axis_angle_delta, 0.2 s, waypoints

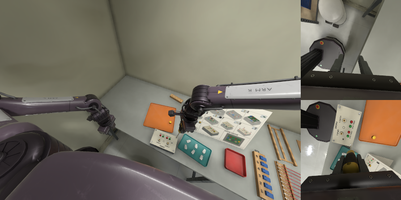R 416 -59 207, 0 1 -100, 95 32 0, 33. L 292 365 103, 0 0 -100, 99 12 0, 42. Base. Head 20 50. Camera 127 29 755, 60 22 -77, 34 -94 0

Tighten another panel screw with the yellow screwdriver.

right position: -0.1 0.0 -0.1; rotation: 0.00 0.00 1.00 27.5; gripper: 0.0
left position: 0.0 0.0 0.0
base: 0.0 0.0 0.0
